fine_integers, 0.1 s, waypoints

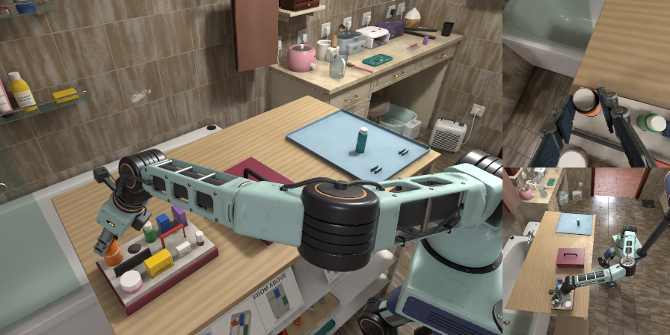R 700 343 112, 53 13 -84, 23 -97 -1, 37. Base. Camera 126 610 706, 44 -67 -60, -85 -53 -3
70007,34329,11150,-29236,-3422,-8684,3655,0,0,0

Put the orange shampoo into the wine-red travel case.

69997,34335,10449,-29232,-3421,-8695,2689,-23,9,1
